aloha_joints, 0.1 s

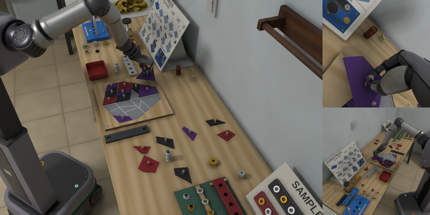R joints 127 38 -2 102 55 34 -46, 483 -388 69, 0 1 -100, 61 -80 0, 2, tips 13 29 105, 13 50 106, 6 37 58, -8 35 51. Torso joints 825. Base. Camera -548 -1106 1002, 62 39 -68, 52 -85 -1
[2.215, 0.667, -0.028, 1.782, 0.953, 0.602, -0.807, 0.02, 0.013, 0.029, 0.105, 0.013, 0.050, 0.106, 0.006, 0.037, 0.058, -0.008, 0.035, 0.051, 0.825, 0.000, 0.000, 0.000]

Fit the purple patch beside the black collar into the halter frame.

[2.277, 0.729, -0.122, 1.814, 1.161, 0.738, -0.700, 0.01, 0.013, 0.034, 0.104, 0.013, 0.046, 0.105, 0.006, 0.037, 0.058, -0.008, 0.035, 0.051, 0.824, 0.000, 0.000, 0.000]
